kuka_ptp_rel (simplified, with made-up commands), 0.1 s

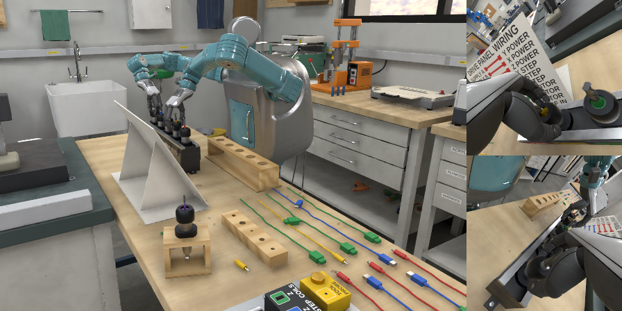R joints 117 57 -99 101 130 -71 -59, 465 -208 150, 1 0 -100, -13 99 0, 45, tips 15 16 124, 24 76 125, 6 77 125. L joints 131 13 -107 114 83 -91 126, 465 48 150, 0 -1 -100, -89 -46 0, 46, tips 15 -16 124, 24 -77 126, 6 -77 126. Torso joints 235. Base. Camera 964 1361 521, -47 -82 -34, -87 50 0

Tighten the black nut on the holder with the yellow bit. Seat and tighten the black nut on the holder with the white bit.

R: PTP_REL {A1 -1.23, A2 -4.11, A3 1.01, A4 -4.86, A5 1.19, A6 -7.31, A7 -9.50}
R: GRIP(37.3)
R: SET_thumb({thumb_x -0.1, thumb_y 5.0, thumb_z 0.0})
R: SET_index({index_x 0.0, index_y -3.3, index_z 0.0})
R: SET_middle({middle_x 0.0, middle_y -4.4, middle_z 0.0})
L: PTP_REL {A1 -0.62, A2 -2.94, A3 -0.47, A4 -5.40, A5 4.99, A6 -3.70, A7 7.49}
L: GRIP(37.2)
L: SET_thumb({thumb_x 0.1, thumb_y -4.9, thumb_z 0.0})
L: SET_index({index_x 0.0, index_y 2.5, index_z 0.0})
L: SET_middle({middle_x 0.5, middle_y 3.0, middle_z 0.0})
